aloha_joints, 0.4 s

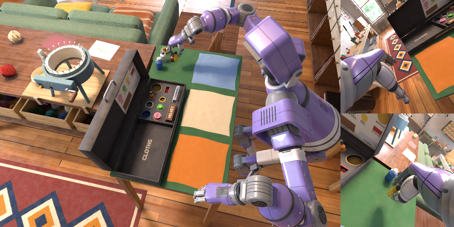R joints 130 65 -87 104 -112 70 -134, 595 -294 116, -1 0 -100, 100 -5 -1, 19, tips 15 28 124, 24 62 126, 6 62 125, -10 42 56. L joints -16 66 96 118 93 -97 4, 325 482 209, 0 0 -100, -100 0 0, 96, tips 15 12 123, 21 -106 124, 4 -106 125, -13 -107 122. Torso joints 276. Base. Camera 401 717 1096, 13 -53 -84, -98 -18 -4
[-0.272, 1.153, 1.667, 2.061, 1.618, -1.684, 0.074, 1.00, 0.015, 0.012, 0.123, 0.021, -0.106, 0.124, 0.004, -0.106, 0.125, -0.013, -0.107, 0.122, 2.277, 1.126, -1.524, 1.807, -1.954, 1.215, -2.346, 0.20, 0.015, 0.028, 0.124, 0.024, 0.062, 0.126, 0.006, 0.062, 0.125, -0.010, 0.042, 0.056, 0.276, 0.000, 0.000, 0.000]

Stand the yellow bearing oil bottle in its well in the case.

[-0.268, 1.160, 1.680, 2.054, 1.624, -1.697, 0.076, 1.00, 0.015, 0.012, 0.123, 0.021, -0.106, 0.124, 0.004, -0.106, 0.125, -0.013, -0.107, 0.122, 2.305, 0.910, -1.543, 1.823, -2.016, 1.310, -2.124, 0.04, 0.017, 0.040, 0.121, 0.023, 0.055, 0.123, 0.006, 0.058, 0.123, -0.010, 0.043, 0.055, 0.271, 0.000, 0.000, 0.000]
